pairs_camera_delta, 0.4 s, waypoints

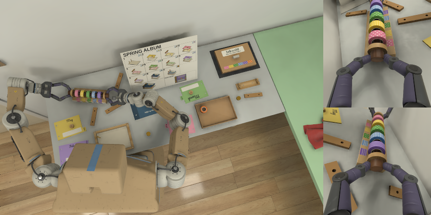R -318 -72 1259, -84 -12 53, 7 -99 -11, 21, tips 0 -20 145, 0 18 145. L -556 -90 1264, 79 9 60, -7 100 -5, 21, tips 0 19 145, 0 -18 146. Base. Camera 1264, 1 -24 -97

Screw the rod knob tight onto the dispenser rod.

R: position x=+0 y=+0 z=+2 rotation rx=-28.4 ry=-1.4 rz=+0.1 grip=-18 thumb thumb_x=+0 thumb_y=+17 thumb_z=-8 index index_x=+0 index_y=-26 index_z=-12 | L: position x=+0 y=+2 z=-1 rotation rx=+17.4 ry=+0.9 rz=-0.1 grip=-15 thumb thumb_x=+0 thumb_y=-18 thumb_z=-8 index index_x=+0 index_y=+25 index_z=-11 | base forward=+0 left=+0 turn_left=+0.0
